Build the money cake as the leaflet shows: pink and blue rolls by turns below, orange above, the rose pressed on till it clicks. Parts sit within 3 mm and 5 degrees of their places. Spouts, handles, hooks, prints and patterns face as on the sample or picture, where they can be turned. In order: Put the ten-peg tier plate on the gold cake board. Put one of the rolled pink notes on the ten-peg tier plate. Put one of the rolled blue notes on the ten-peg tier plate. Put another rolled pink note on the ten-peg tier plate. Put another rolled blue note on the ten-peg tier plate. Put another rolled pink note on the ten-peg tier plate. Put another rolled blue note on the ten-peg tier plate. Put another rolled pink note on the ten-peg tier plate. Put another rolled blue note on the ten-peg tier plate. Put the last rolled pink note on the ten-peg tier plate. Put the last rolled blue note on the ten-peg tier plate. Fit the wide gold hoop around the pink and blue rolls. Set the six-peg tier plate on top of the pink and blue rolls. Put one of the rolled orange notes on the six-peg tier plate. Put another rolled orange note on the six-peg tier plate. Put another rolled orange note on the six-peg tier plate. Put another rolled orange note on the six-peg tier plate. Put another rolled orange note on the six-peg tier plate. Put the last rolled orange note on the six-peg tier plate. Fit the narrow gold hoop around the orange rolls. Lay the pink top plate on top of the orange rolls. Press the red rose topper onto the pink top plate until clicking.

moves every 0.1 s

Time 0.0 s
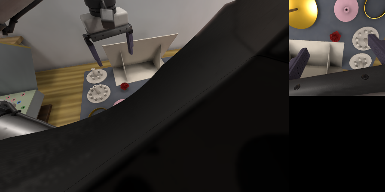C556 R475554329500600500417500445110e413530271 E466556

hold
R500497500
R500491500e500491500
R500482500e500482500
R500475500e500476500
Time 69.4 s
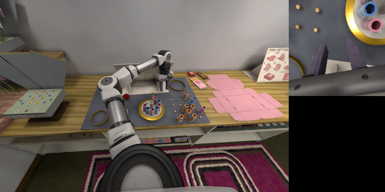C548 R537622375511597476409500459036e463575333 E497548

R552502482500509500500
R551502479500509499500
R550502479500509499500
R550503478500508500500
R549504478500508500500
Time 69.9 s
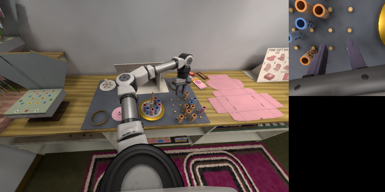C548 R565623364507597475403500475036e481575338 E497548

R547507479500508500500
R542509482500507500500
R531512487500505500500
R519512492500503499500
R508508497
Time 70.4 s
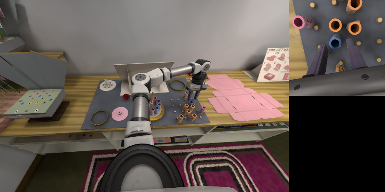C548 R583628356504597474401500485036e496577340 E497548

hold
hold
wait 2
R500509500
R500517500
R500521500500501500500
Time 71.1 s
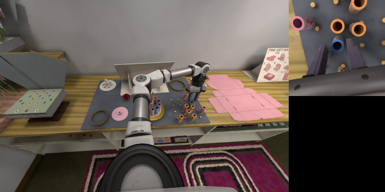C548 R584631356504597474401501486036e496579340 E497548

R500518500501501500485
R500512500
R500506500
R500503500
hold
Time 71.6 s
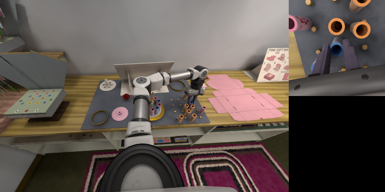C548 R584637356504597475401501487023e496582340 E497548

hold
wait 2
R500493500
R499484500
R495477502
R487477503
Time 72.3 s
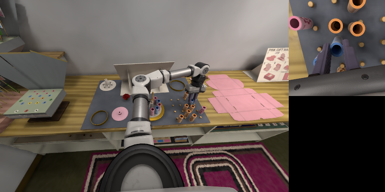C548 R583632356504597475401501487023e496579340 E497548

R474478507
R462480511499501500500
R454481513
R451484513500502500500
R449486513
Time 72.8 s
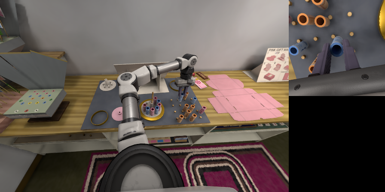C548 R565622361504597475401501488023e480575338 E497548

R449487514500502500500
R448487513e465484489
R448487511500502501500e466481487
R447487508e466481485
R448489505e466479482
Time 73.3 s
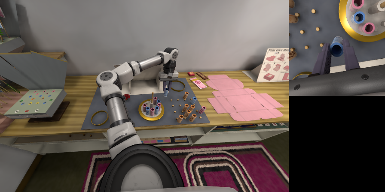C548 R536616368503597475400501491023e462568332 E497548

R447489500499501500500e465478479
R447490493499502500500e463486476
R450491485500502500500e462485472
R453494478500502500500e462482468
R457498473e464486467
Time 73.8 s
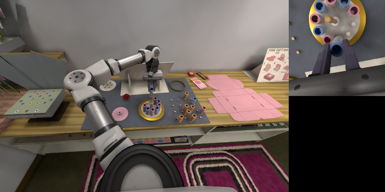C548 R510612362502597475400501494023e442559319 E497548

R462503473
R474508481500501501500
R485512489
R494509495
R498504498499500500500
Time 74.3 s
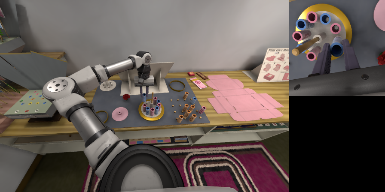C548 R500615355501597475400500495023e432559309 E497548

R500500500
hold
R500501501
R501509501
R501519501
